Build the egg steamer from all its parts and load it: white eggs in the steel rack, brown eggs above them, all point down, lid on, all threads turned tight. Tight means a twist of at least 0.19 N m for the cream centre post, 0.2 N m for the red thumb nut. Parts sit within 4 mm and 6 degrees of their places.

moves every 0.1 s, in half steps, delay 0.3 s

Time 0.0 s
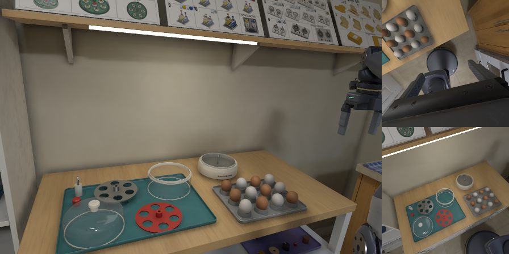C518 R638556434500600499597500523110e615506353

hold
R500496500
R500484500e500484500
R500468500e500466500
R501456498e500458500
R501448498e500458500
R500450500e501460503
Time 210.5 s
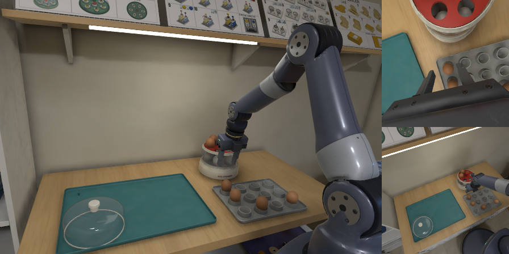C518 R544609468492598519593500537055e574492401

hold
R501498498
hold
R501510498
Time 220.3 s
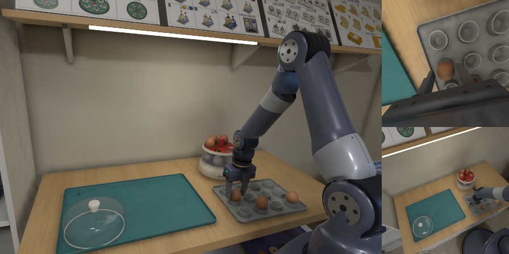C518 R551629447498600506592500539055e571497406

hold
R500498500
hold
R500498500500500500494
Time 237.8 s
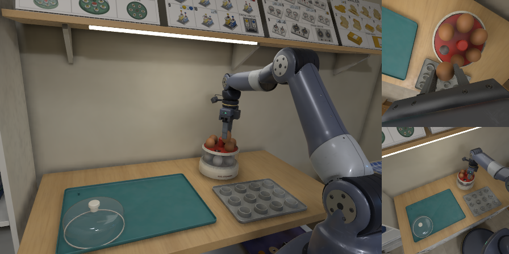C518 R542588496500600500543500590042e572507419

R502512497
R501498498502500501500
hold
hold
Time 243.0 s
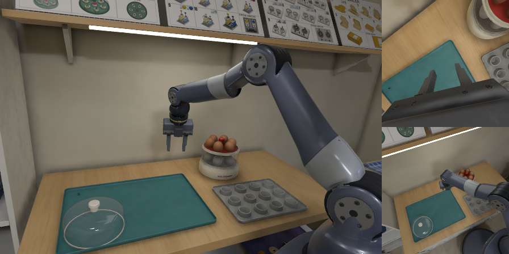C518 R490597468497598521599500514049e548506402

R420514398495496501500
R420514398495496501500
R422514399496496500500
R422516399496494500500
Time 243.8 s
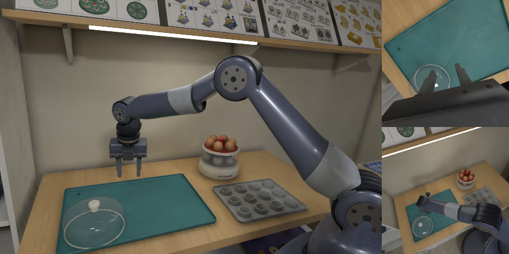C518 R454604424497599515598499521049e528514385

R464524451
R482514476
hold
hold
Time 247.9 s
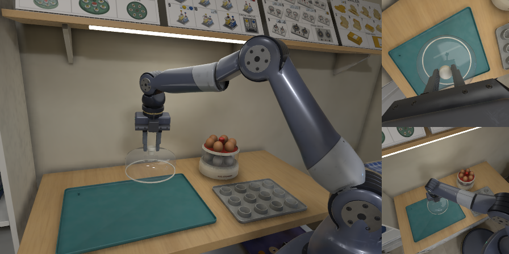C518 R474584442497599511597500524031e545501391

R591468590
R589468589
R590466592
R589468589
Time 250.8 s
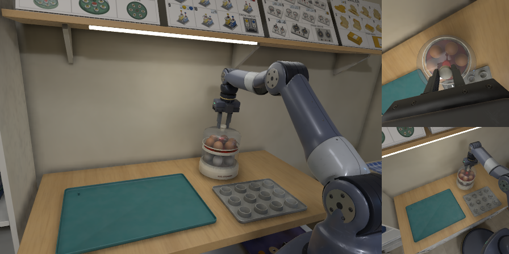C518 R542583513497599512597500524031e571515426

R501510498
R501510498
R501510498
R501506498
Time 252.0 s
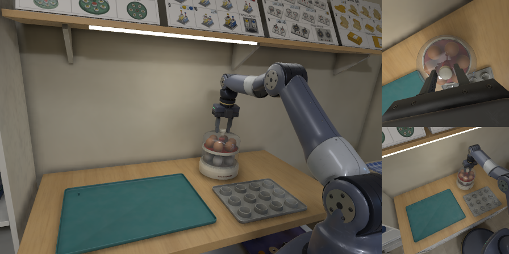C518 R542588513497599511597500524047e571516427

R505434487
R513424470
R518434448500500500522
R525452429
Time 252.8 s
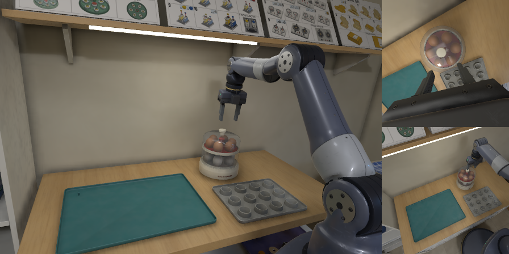C518 R546570500497599512597500524063e575503416

R515488458
R508494482
hold
hold
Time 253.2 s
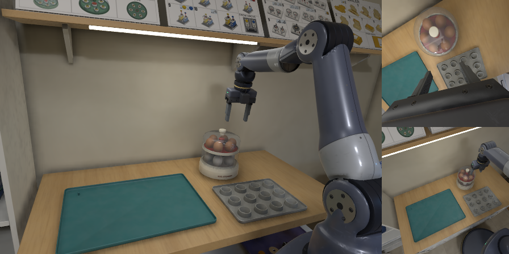C518 R551566485497599512597500524070e580491400

hold
R501498498
hold
hold
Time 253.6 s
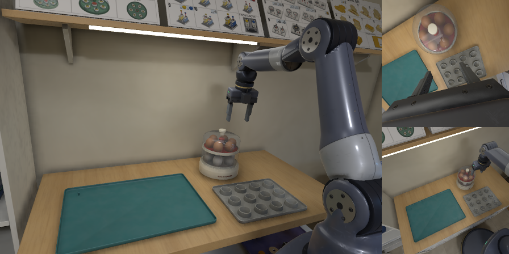C518 R551565484497599512597500524070e581490398

hold
hold
hold
hold
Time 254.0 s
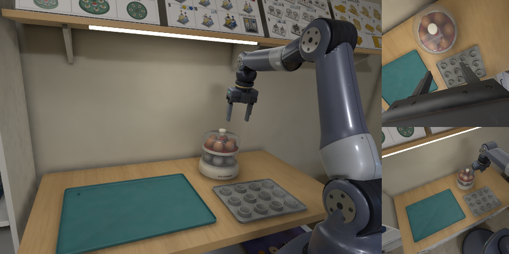C518 R551565484497599512597500524070e581490399

hold
hold
hold
hold
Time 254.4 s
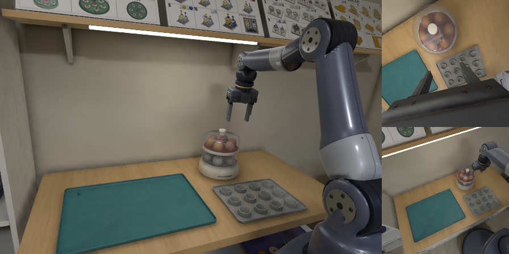C518 R551565484497599512597500524070e581490399

done
